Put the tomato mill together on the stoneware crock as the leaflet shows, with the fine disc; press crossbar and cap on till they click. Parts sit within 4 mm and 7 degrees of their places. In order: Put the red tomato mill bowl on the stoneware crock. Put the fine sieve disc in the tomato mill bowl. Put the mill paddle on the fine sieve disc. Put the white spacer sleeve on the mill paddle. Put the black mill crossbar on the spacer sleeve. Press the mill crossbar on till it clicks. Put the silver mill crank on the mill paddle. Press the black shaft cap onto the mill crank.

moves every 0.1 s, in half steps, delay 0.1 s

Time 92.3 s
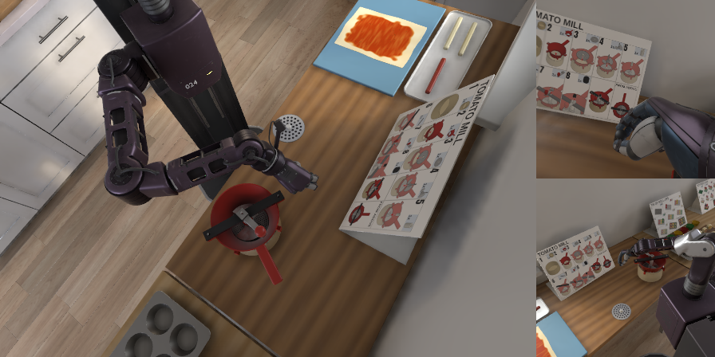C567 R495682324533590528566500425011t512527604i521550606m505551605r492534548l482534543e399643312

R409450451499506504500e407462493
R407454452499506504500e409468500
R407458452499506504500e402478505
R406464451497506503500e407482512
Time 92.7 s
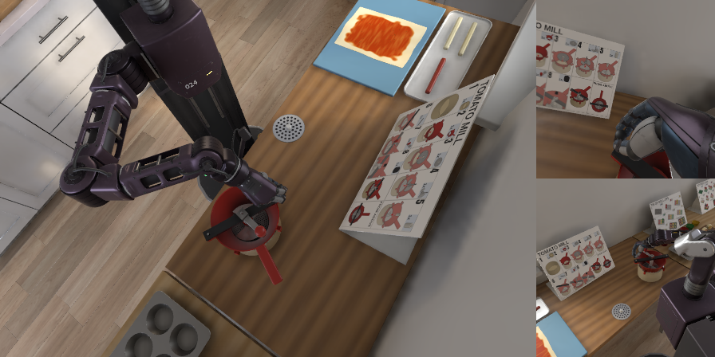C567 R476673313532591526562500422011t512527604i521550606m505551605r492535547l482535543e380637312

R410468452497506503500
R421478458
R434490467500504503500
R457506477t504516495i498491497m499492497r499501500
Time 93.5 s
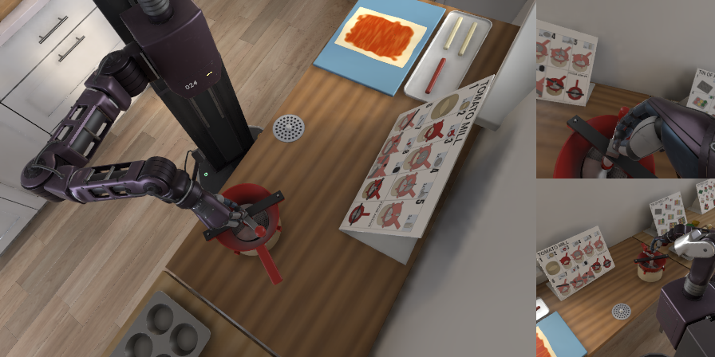C567 R456672302532592524559501419011t514526605i520550606m505551605r491536547l482535543e361638316

hold
hold
R502498504
hold
hold
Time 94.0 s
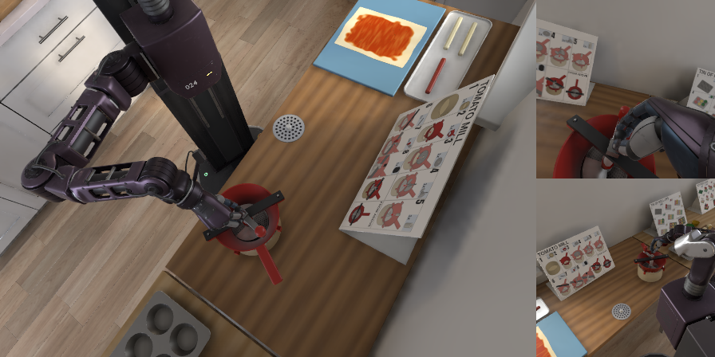C567 R456672302532592524559501419011t514526605i521550606m505551605r491536547l482535543e361638316

hold
R502506504
R501514506498500499500
R501518506
R501516506
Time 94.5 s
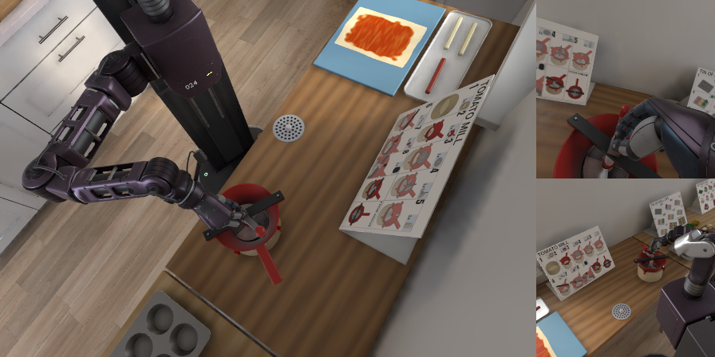C567 R456674302532592523559500419011t514526605i521550606m505551605r491536547l482535543e361639316

R502514504
R500512503t501513496
Rt500514496i498491497
Rt500516495
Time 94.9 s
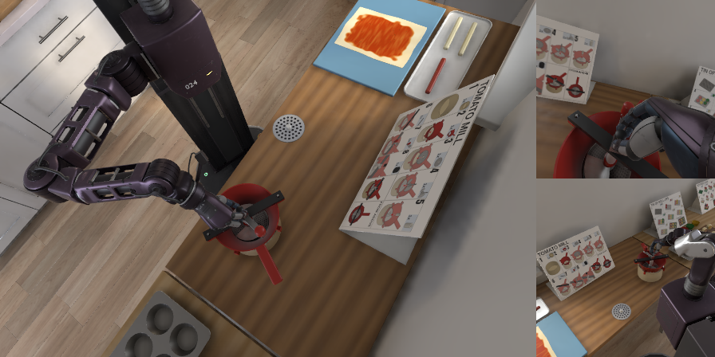C567 R456676303533592523559499419012t514526605i520550606m505550605r491536547l482535543e361640316

Rt501518494i498490496m500493497
Rt501519493
hold
R502506501
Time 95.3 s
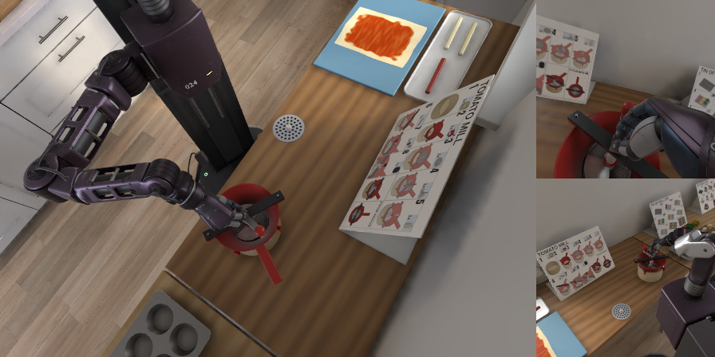C567 R456676303533592523559499419011t514526604i521550605m505550605r491536547l482535543e361640316

hold
hold
R502498501
R502492501
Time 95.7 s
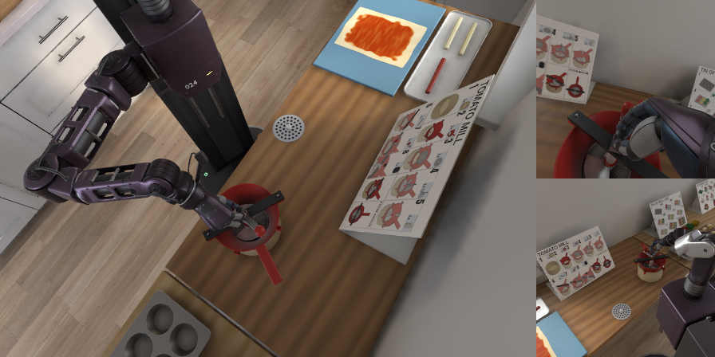C567 R456676303533592523559499419011t513527604i521551605m505551605r491536547l482535543e361640316

R502486501t502517494i497488496m500491496
R500486503t501512497i498491497m500493497
R502490504t502512497
Rm499494497
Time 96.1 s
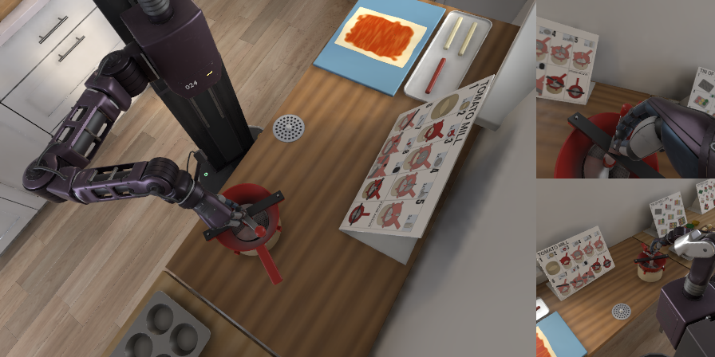C567 R456674303532592523559500419012t512526605i521550605m506551605r491536547l482535543e361639316

R502498501t502514496i498492497
hold
hold
hold
R502502501502500501500
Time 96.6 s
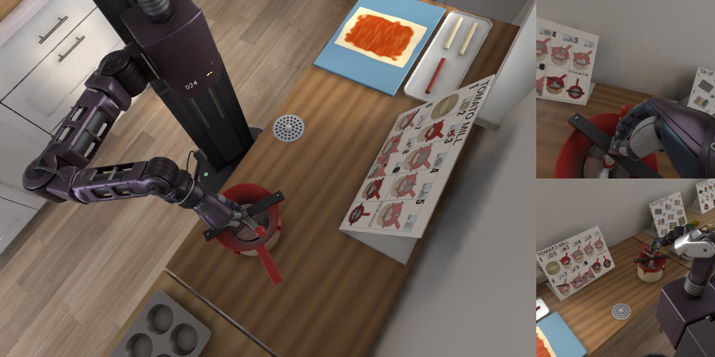C567 R457674302532592523559500419012t513526605i520550605m505551605r491536547l482535543e361639316

R501504498504500501500
R501508498
R502510501503500500500
R500512503
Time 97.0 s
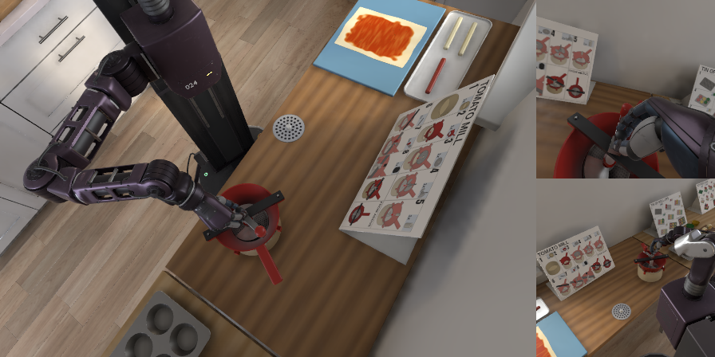C567 R457674302532591525559502419012t513526605i520550605m505551605r491536547l482535543e361639315

R500510503
R500506503
hold
hold
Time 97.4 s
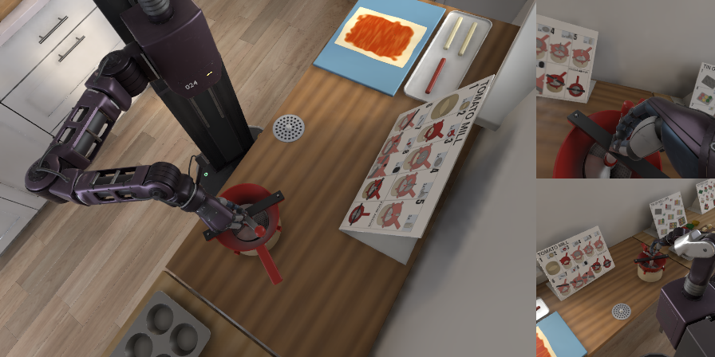C567 R457676302532591526559502419012t513526605i520550605m505551605r491536547l482535543e361640315

hold
hold
R502504501
R502510501t503514496
R500512503
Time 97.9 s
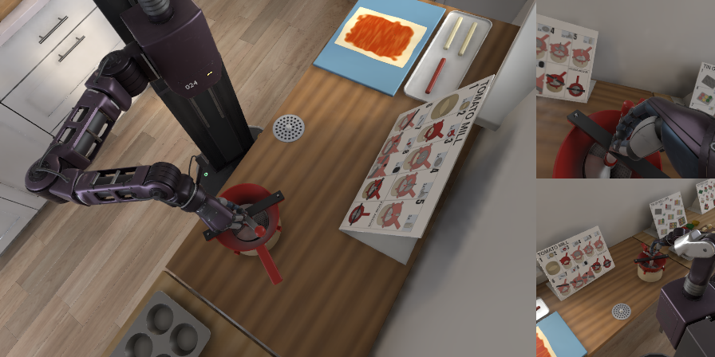C567 R457677302532591526559502419012t513526605i520550605m505551605r491536547l482535543e361641315

R500510503
R500514503t502515495
R502516501500500500500t502517494i498491497m500494497e497502500
R500514503t502518493i498489496m500493497e496496502
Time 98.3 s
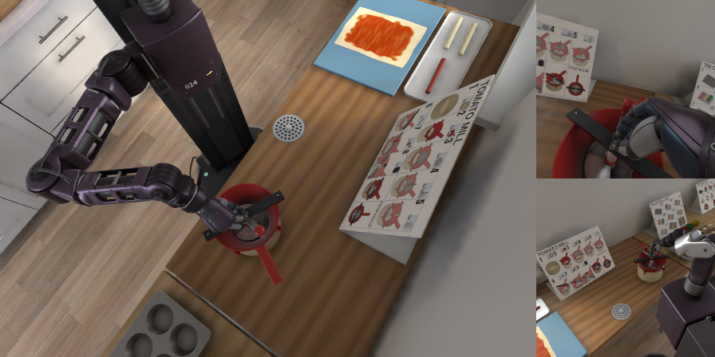C567 R457678302532591525559501419011t514526605i520550605m505550605r491536547l482535543e361641315

R500514503t502519493e500502500
Rt501518494e500508500
Ri497489496
hold
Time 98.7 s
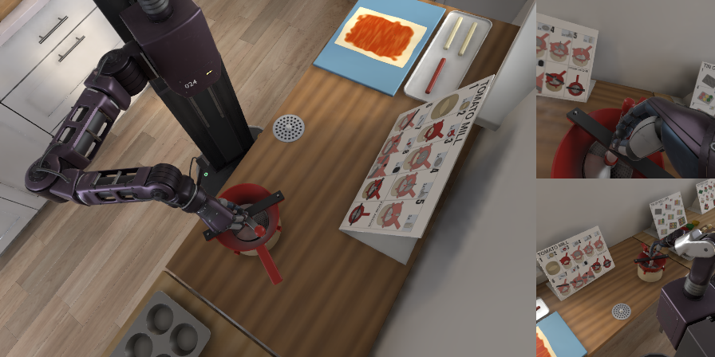C567 R457679302533591525559501419011t514526604i521550605m506550604r491536547l482535543e361641316

hold
R502516501
hold
R502518501
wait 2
R500520503
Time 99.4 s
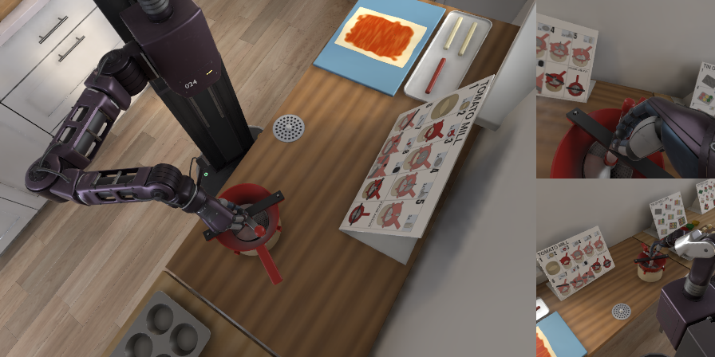C567 R457679302533591525559500419011t515526604i520550605m506550604r491536547l482535543e361641316

R500522503
Ri498490497
hold
hold
R502524501
R502526501
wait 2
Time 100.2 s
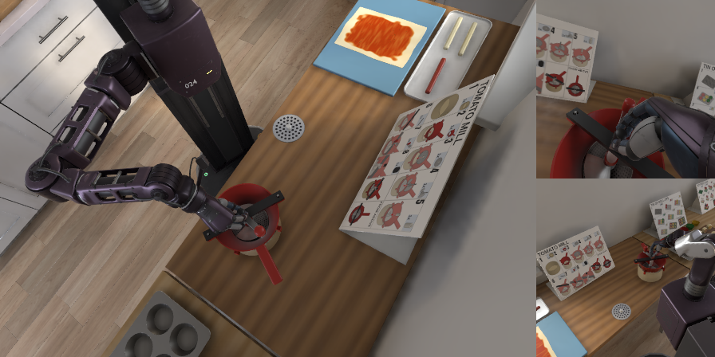C567 R457679302534591524559500419011t515526604i521550606m506550603r491536547l482535543e360641316

R502514501
R500504503
R502496501
R502490501
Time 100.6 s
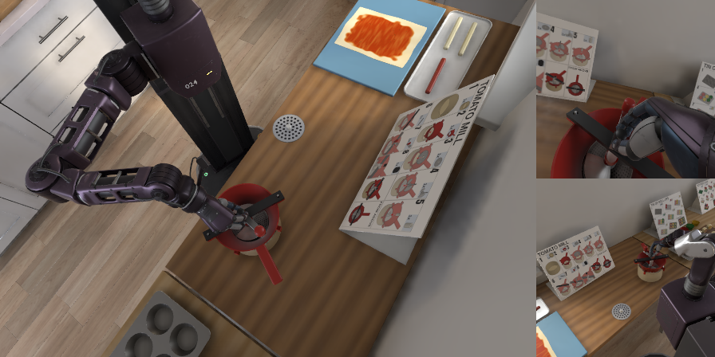C567 R457679302533591525559501419011t514526605i521550606m506550604r491536547l482535543e360641316

R500490503
Rt501513496i498492497m499494497
R502494504t502514496m499492497
R502494504t503516494i498491496m499491496
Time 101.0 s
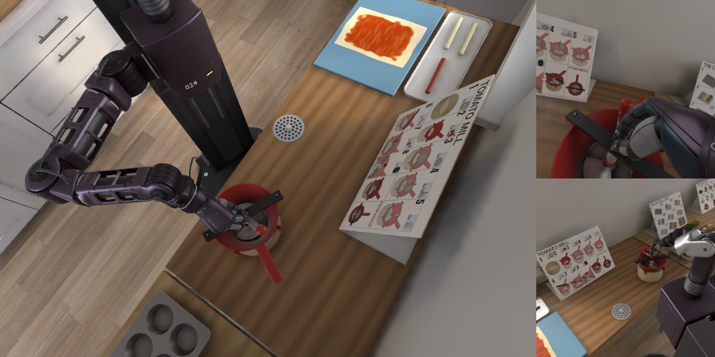C567 R456678302532591526559502419011t513527604i521550606m505551605r491536547l482535543e361641316

Rt503518493i498490496
hold
hold
R500498503
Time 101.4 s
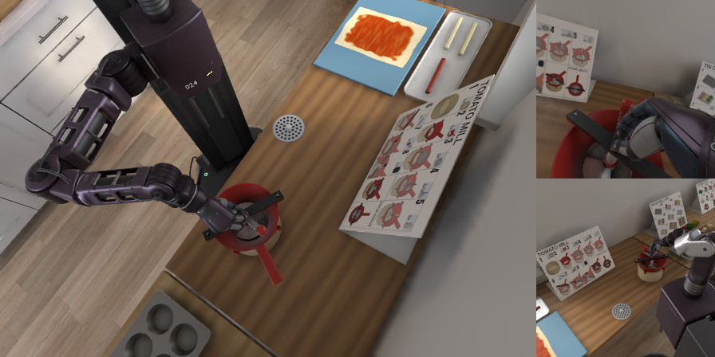C567 R457678302532591526559502419011t513527604i521550605m505551605r491536547l482535543e361641315

R502500501
R502502501
R502504501
Rt504516495i498492497
Rt504513496i498493498m500493497
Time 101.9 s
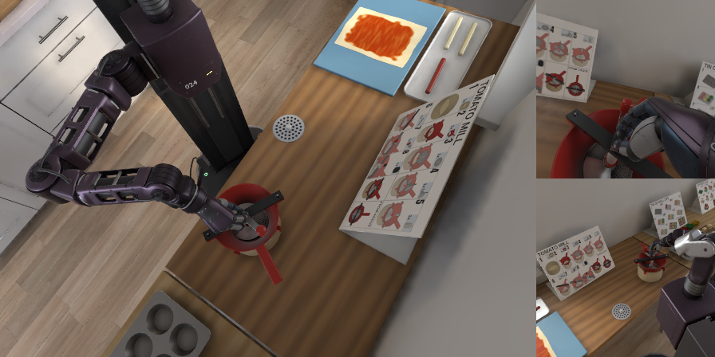C567 R457678302532591525559501419011t513526604i521550605m505550605r491536547l482535543e361641315

hold
Rt502510498i499495499m500495498
Rt500504499i500498499m500499499
Rt499499500i500501500m500501500
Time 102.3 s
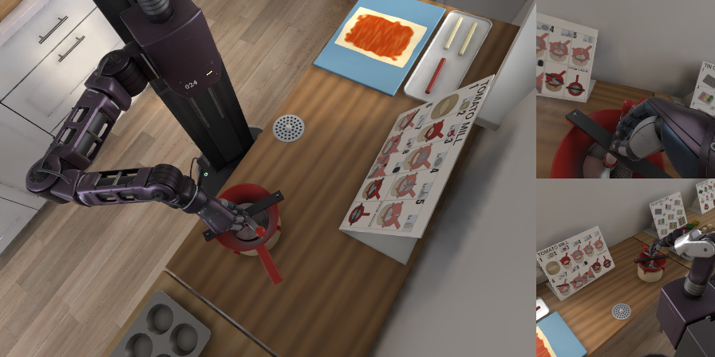C567 R457678302532591525559502419012t514525605i520550606m505550604r491536547l482535543e361641315

Rt499497499i500503499m500504500
Rt500496500i500505500m500506501
Rt500493500i500509500m500509501r500498502l500499503
Rt500496500i500507500r500497503
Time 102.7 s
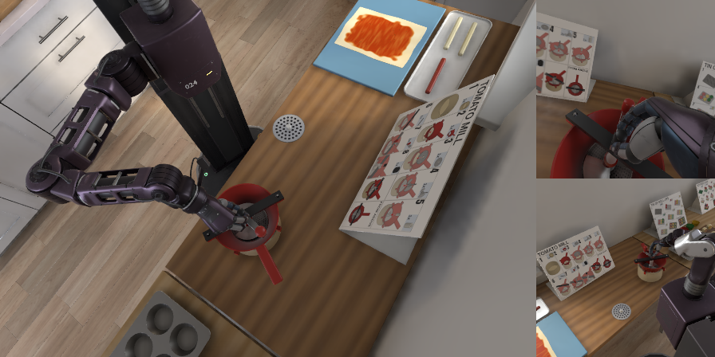C567 R457678302532591526559502419020t513522604i521554605m505555605r491536547l482535543e361641315

Rr500499505l501498505
Rm500501500r500500504l500500503
Rr500500503l500500502
Rt499500500r500499502l500500501
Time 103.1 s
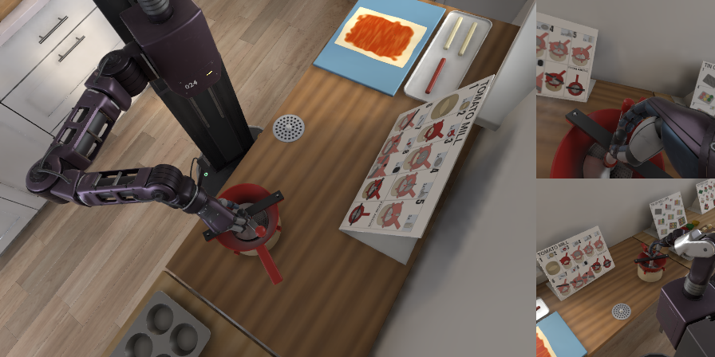C567 R457678302532591526559502419029t513518604i520560605m505560605r491533554l482533548e361641315

Rr500500502l500500501
hold
Rr500500501l500500501
Rr500500501
hold
R497492500t500490500i499511500m500511500l501500501
R493478496
R486458501t500490500i500509500m500510500l501499500
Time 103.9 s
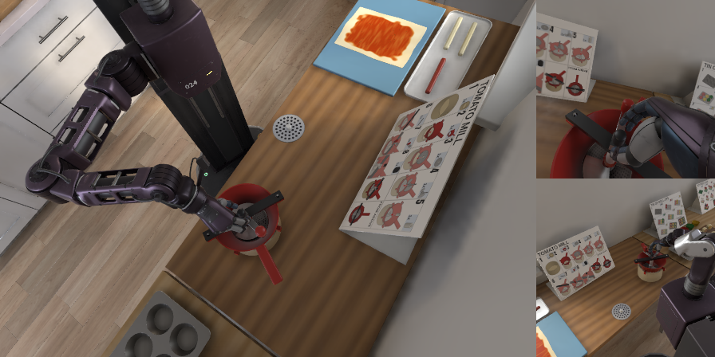C567 R456677301532591526559502419039t512514605i520566605m505566606r491534555l482533550e361641315

R477440515t500486500i500512500m500512500l500499500
R470430533i500510500
R469428550e472468516
R471434554e473466517
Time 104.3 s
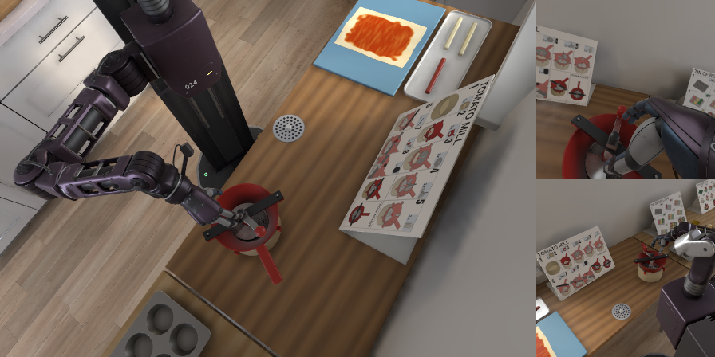C567 R451665305533591525559501419067t512499605i520579605m505579606r491534555l482533550e357637317

R475444549e479478513
R482458537e484486510
R488472527
R494484516
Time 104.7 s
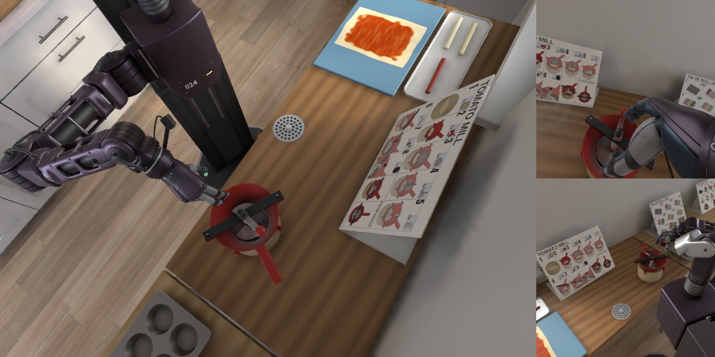C567 R446654314532591525559501419070t512498604i520580605m505580606r491534555l482533550e352631320

hold
R502498504
hold
hold
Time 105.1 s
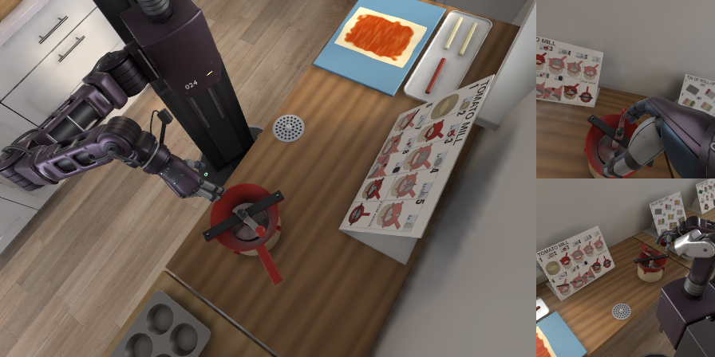C567 R446653315532591526559502419070t512498604i520580605m505580606r491534555l482533550e352631320

hold
hold
hold
R502500501
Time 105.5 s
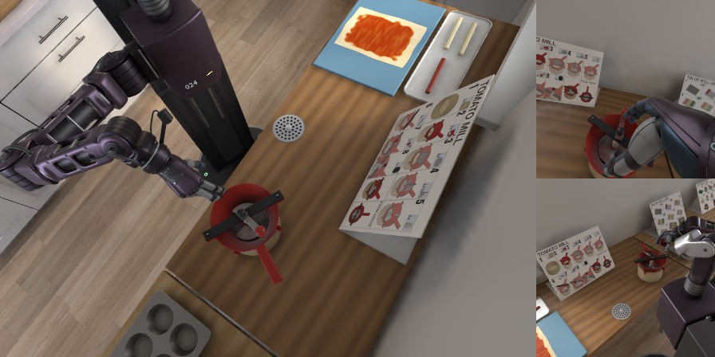C567 R446653315532591526559502419070t512498604i520580605m505580606r491534555l482533550e352631320

hold
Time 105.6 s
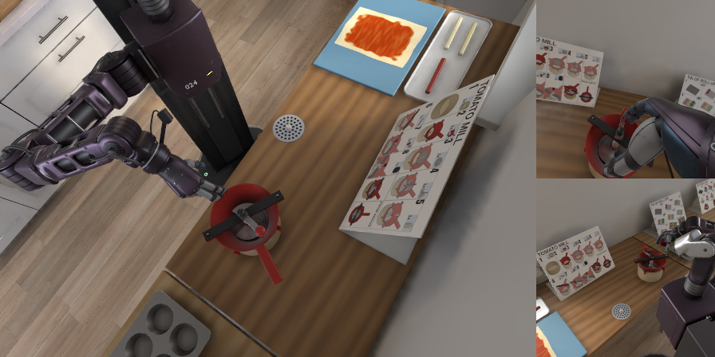C567 R446653315532591526559502419070t512498604i520580605m505580606r491534555l482533550e352631320

hold
hold
hold
hold
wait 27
done
